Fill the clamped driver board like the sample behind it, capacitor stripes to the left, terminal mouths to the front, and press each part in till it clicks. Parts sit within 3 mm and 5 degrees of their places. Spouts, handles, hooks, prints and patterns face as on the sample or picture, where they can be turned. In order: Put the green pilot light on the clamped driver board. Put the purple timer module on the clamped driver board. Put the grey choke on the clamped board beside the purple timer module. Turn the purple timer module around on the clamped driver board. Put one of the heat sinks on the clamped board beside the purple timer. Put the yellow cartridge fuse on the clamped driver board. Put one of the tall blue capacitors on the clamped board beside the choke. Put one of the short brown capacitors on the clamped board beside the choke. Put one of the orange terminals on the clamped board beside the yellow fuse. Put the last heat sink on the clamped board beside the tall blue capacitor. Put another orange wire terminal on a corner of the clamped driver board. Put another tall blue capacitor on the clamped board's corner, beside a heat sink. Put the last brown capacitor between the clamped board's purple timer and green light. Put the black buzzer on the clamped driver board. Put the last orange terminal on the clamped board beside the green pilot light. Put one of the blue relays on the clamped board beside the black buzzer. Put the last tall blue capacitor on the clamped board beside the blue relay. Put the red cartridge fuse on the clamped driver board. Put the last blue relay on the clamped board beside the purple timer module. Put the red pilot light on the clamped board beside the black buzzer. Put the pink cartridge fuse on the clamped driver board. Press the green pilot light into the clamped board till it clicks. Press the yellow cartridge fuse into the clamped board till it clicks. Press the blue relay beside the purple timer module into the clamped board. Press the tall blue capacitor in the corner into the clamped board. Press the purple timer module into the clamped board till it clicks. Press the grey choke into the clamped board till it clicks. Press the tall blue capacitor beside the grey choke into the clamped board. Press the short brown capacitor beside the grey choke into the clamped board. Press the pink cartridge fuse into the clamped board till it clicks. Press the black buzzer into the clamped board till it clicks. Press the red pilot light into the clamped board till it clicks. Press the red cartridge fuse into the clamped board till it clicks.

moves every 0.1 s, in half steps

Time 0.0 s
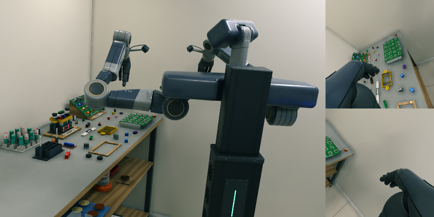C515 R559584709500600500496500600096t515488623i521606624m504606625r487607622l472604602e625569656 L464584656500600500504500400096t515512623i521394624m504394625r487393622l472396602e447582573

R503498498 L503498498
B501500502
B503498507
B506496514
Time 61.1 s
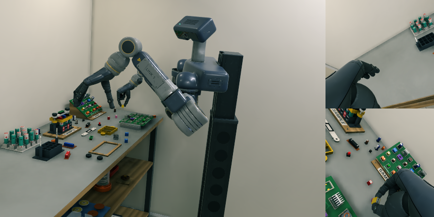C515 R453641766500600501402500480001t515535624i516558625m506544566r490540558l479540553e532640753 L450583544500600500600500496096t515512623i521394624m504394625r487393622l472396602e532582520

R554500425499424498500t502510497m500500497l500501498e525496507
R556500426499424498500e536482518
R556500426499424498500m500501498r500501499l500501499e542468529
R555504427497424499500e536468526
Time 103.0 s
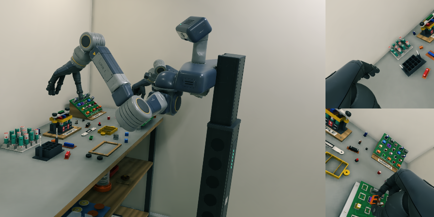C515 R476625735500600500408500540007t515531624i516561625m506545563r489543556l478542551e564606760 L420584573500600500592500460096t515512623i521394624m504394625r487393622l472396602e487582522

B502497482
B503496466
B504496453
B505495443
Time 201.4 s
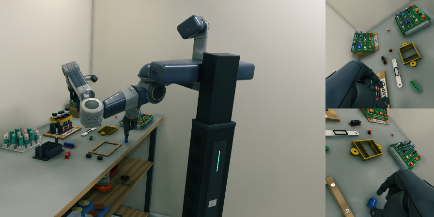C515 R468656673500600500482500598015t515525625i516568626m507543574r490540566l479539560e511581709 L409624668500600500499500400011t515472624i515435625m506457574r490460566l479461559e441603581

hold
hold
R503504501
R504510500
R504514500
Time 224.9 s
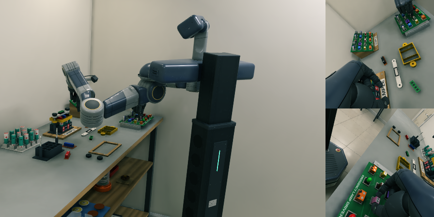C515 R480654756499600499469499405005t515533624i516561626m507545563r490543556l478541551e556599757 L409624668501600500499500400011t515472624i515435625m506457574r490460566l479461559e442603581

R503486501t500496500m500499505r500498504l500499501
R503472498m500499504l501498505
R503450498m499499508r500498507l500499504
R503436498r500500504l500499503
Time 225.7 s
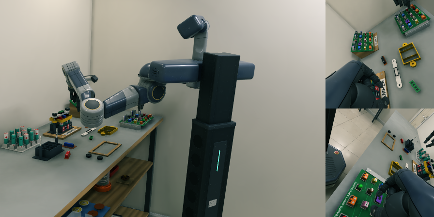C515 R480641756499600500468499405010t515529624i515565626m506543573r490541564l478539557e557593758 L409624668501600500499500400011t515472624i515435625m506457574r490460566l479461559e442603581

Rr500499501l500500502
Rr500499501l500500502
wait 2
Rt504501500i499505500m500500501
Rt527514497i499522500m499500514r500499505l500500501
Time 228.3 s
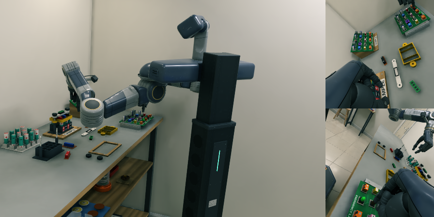C515 R484644750495597475462475411000t521545580i517547624m506543575r490540566l478538560e563600759 L409624668501600500499500400011t515472624i515435625m506457574r490460566l479461559e442603581

R524544477469510506500
R514534487483506503500
R506518494494502501500
R503506498
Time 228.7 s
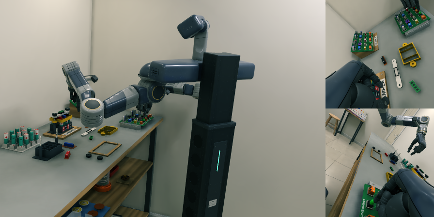C515 R486650747491593464459464416000t521545580i517547624m506543575r490540566l478538560e568609758 L409624668501600500499500400011t515472624i515435625m506457574r490460566l479461559e442603581

hold
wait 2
R501500497
R501504495499500498500
R501506495
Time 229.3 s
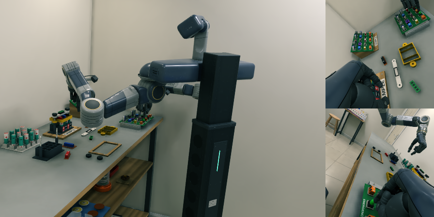C515 R486651747492593464459464416000t521545580i517547624m506543575r490540566l478538560e567610758 L409624668501600500499500400011t515472624i515435625m506457574r490460566l479461559e442603581

R502508496
R502510499
R503514501
R503518501
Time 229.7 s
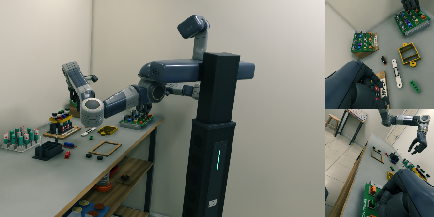C515 R486652746492593464459463417000t521545580i517548624m506543575r490540566l478538560e567610757 L409624668500600500499500400011t515472624i515435625m506457574r490460566l479461559e442603581

R503524501
R503528501
R503532501503500498500
R503532501
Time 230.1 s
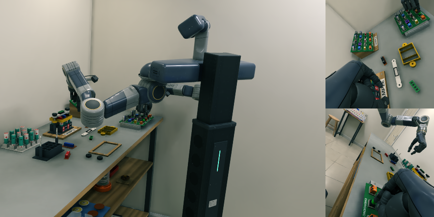C515 R486652746491592463459463417000t521545580i517549625m506543575r490540566l478538560e566611757 L409624668500600500499500400011t515472624i515435625m506457574r490460566l479461559e442603581

R504534502i500500501
R503534505
R503536505i500498499
Ri501492497
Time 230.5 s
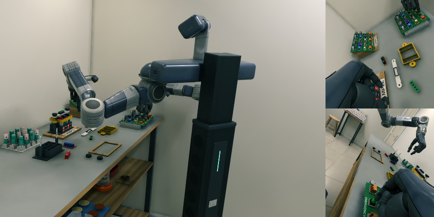C515 R487652747491592463459462417000t521545580i517553626m506544575r490540566l478538560e566611757 L410624668500600500499500400011t515472624i515435625m506457574r490460566l479461559e441603581

Ri501493498
hold
Ri501493498
R502532499i501491497e503502501
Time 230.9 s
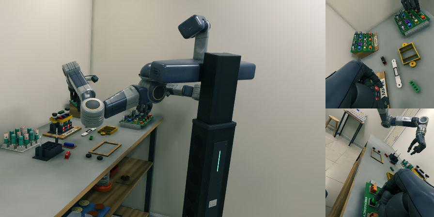C515 R487652747491592462459462417000t521545580i517552626m506544575r490540566l478538560e566611757 L409624668500600500499500400011t515472624i515435625m506457574r490460566l479461559e441603581

R500512496i501494498e506496503
R498492492i501492497e505492504
R491488489i501493497
R484490484i500496499
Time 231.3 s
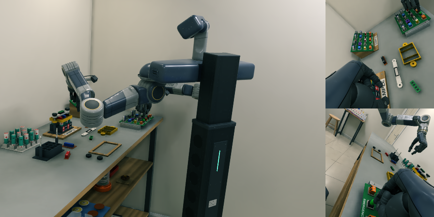C515 R485651746492593464459464416000t521545580i518544623m506544575r490540566l478538560e566609758 L409624668501600500499500400011t515472624i515435625m506457574r490460566l479461559e441603581

R467494471i500502501
R451496459501500502500i499504502
R458500467
R475500480
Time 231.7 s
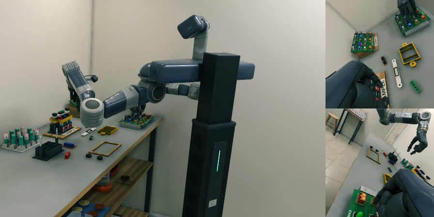C515 R476651739492593465459465416000t521545580i517548624m506544575r490540566l478538560e560609756 L409624668500600500499500400011t515472624i515435625m506457574r490460566l479461559e442603581

R491500492
hold
hold
hold
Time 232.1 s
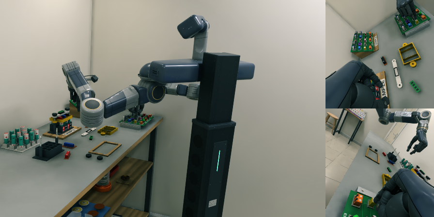C515 R475651738492593465459464416000t521545580i517547624m506544575r490540566l478538560e558610755 L409624668500600500499500400011t515472624i515435625m506457574r490460566l479461559e442603581

R500502496e497510499
R498506492
R499506494
R502506499
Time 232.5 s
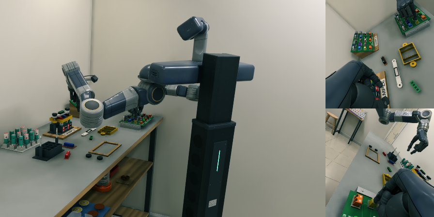C515 R474652737492593465459464416000t521545580i517547624m506544575r490540566l478538560e558611755 L409624668501600500499500400011t515472624i515435625m506457574r490460566l479461559e441603581

R504512500
R503514498
R503520498500500500500
R504526500
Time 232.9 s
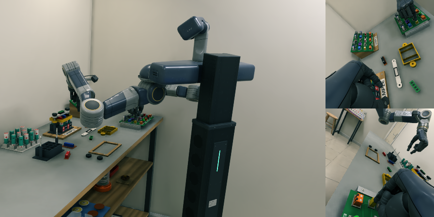C515 R474652737491593464459463417000t521545580i517548625m506544575r490540566l478538560e558612755 L409624668500600500499500400011t515472624i515435625m506457574r490460566l479461559e441603581

R504530500
R503534501
R504536502
R504536502
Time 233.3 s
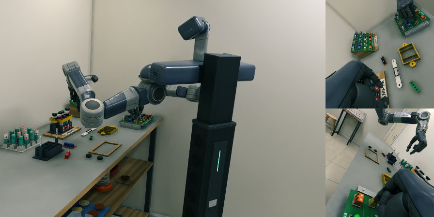C515 R474653738490592463459462417000t521545580i517549625m506544575r490540566l478538560e557612754 L410624668500600500499500400011t515472624i515435625m506457574r490460566l479461559e441603581

R504538502i500499500
R505538504
hold
Ri501495498
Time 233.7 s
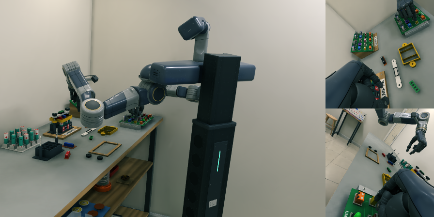C515 R475653738490592463459462417000t521545580i516552626m506544575r490540566l478538560e557613754 L410624668500600500499500400011t515472624i515435625m506457574r490460566l479461559e441603582

Ri501494498
Ri501495498
R502534499i502490497
R501514495i502489496
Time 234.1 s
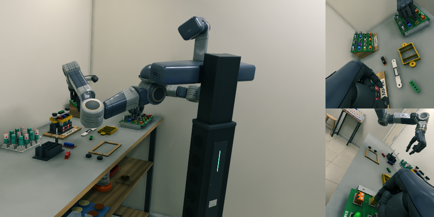C515 R475653738490592462459461417000t521545580i517553626m506544575r490540566l478538560e557613754 L409624668500600500499500400011t515472624i515435625m506457574r490460566l479461559e441603582

R500494493
R498488497503504498500i501493497e507488508
R493486504502512499500i500496499
R485490514500526500500i499501501
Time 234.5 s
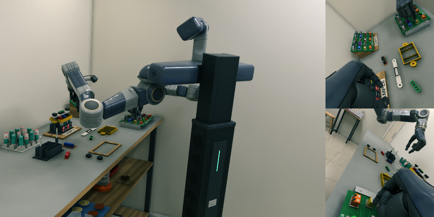C515 R473651738490593465455464418000t521545580i518543623m506544575r490540566l478538560e559611755 L409624668501600500499500400011t515472624i515435625m506457574r490460566l479461559e441603581

R474496520501536502500i499502501
R478500518501530502500i499503501
R485498511500518500500i500502501
R494498506500508500500
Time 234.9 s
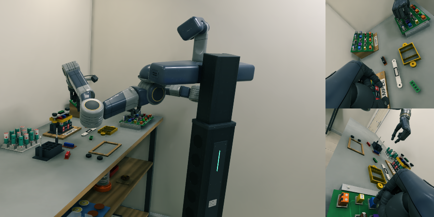C515 R468651742483593467439464429000t521544580i517546624m506544575r490540566l478538560e562613756 L409624668500600500499500400011t515472624i515435625m506457574r490460566l479461559e441603581

hold
hold
R503500498
hold
R497504495500502500500
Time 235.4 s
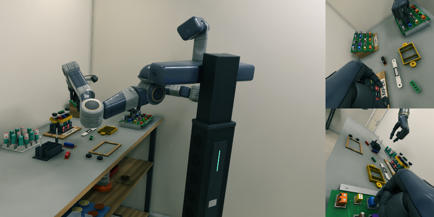C515 R467651742482593468439464430000t521544580i518547624m506544575r490540566l478538560e563613756 L409624668501600500499500400011t515472624i515435625m506457574r490460566l479461559e441603581

R492506491
R495508491
R501508497
R502512499
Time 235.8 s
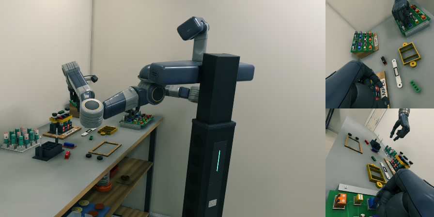C515 R466653741482593468438464430000t521544580i518547624m506544575r490540566l478538560e562614755 L409624668501600500499500400011t515472624i515435625m506457574r490460566l479461559e441603581

R503514501
R503518501i499501500
R503524501502500499500
R503530501
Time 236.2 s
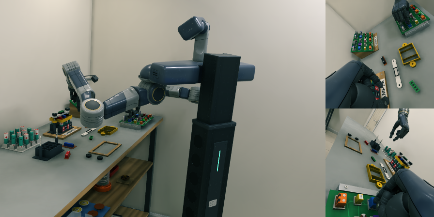C515 R466653741481593467439463430000t521544580i517547624m506544575r490540566l478538560e561614755 L409624668500600500499500400011t515472624i515435625m506457574r490460566l479461559e441603581

R503534501i500499500
R504536502i499500500
R504538502i500499500 L499500503
R504538502i500501500
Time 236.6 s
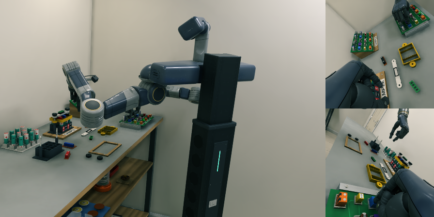C515 R466653741481592467439462431000t521544580i517548625m506544575r490540566l478538560e561615755 L410624668500600500499500400011t515472624i515435625m506457574r490460566l479461559e441603582

R505538504i499502501e502504499
Ri499500500
Ri499500500
Ri500498499
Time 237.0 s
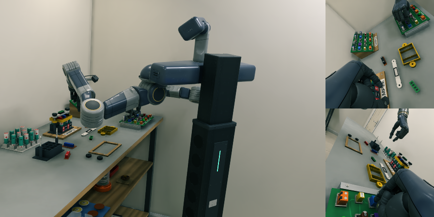C515 R467653741481592466439462431000t521544580i517551625m506544575r490540566l478538560e562614755 L410624668500600500499500400011t515472624i515435625m506457574r490460566l479461559e441603582

Ri500497499
hold
R500542500
R499544498i500497499
R498548497i501496499
R498550497
